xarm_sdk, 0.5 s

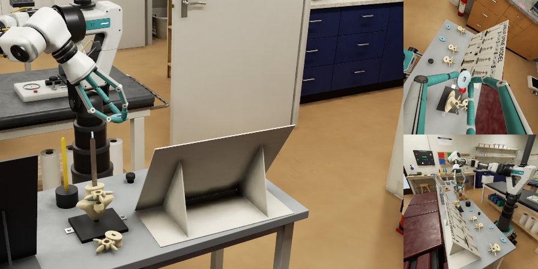R 599 -224 307, 26 53 -81, 94 -33 8, 22, tips 0 -39 199, 6 4 200, -5 3 200. Base. Camera 1762 -908 849, -71 58 -40, 62 78 4
arm.set_servo_cartesian([598.8, -223.6, 307.5, 174.2, -35.8, 74.1])
arm.set_gripper_position(108)
arm.move_thumb(0.0, -39.1, 199.0)
arm.move_index(6.3, 3.5, 199.6)
arm.move_middle(-5.3, 3.2, 200.4)
base.move(0.0, 0.0, 0.0)

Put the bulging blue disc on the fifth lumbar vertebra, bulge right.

arm.set_servo_cartesian([615.9, -276.7, 311.5, 173.5, -35.9, 79.8])
arm.set_gripper_position(37)
arm.move_thumb(0.0, -35.0, 198.5)
arm.move_index(6.4, 3.9, 199.4)
arm.move_middle(-2.6, -3.2, 198.5)
base.move(0.1, 0.0, 0.0)
